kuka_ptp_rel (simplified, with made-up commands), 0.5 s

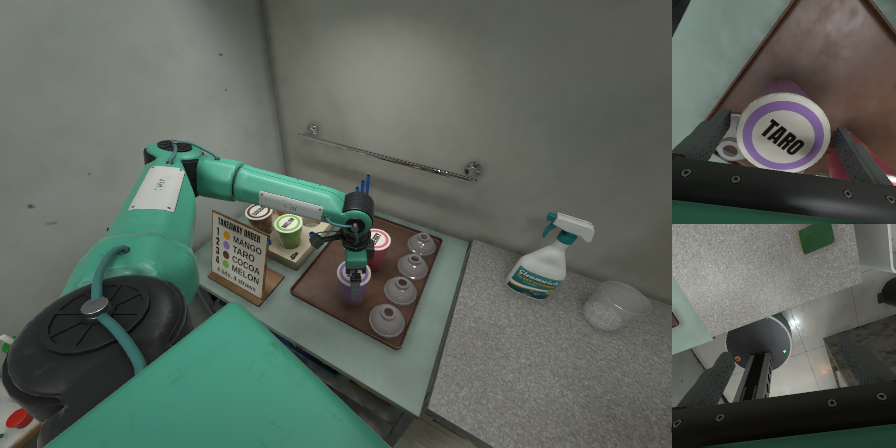R joints -23 133 35 112 -51 81 -140, 489 -308 450, 0 0 -100, 0 -100 0, 110. L joints 79 63 -97 119 -103 77 9, 480 300 120, 0 0 -100, 76 65 0, 110. Torso joints 743. Base. Head 40 42. Camera 119 54 691, 57 48 -67, 64 -77 0

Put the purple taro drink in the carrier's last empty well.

L: PTP_REL {A1 -0.02, A2 -0.06, A3 0.05, A4 -0.24, A5 0.20, A6 0.01, A7 -0.28}
L: GRIP(83.2)
